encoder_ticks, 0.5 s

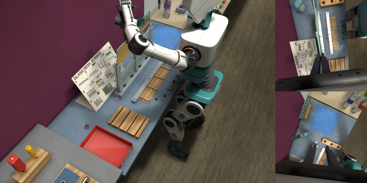R joints 119 53 -93 95 -70 108 -60, 440 -291 1118, 0 0 -100, -97 -25 0, 39. L joints 128 35 -107 88 120 -98 -40, 464 188 1128, 0 0 -100, -100 1 0, 6. Torso joints 353. Base. Camera -197 1227 2108, 31 -56 -77, -87 -48 -1
3406,2653,987,3131,1254,3281,1368,39,3507,2448,835,3048,3416,935,1591,6,353,0,0,2048

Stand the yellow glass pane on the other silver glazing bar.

3406,2653,987,3132,1254,3281,1368,39,3481,2462,830,3084,3393,967,1606,0,353,0,0,2048
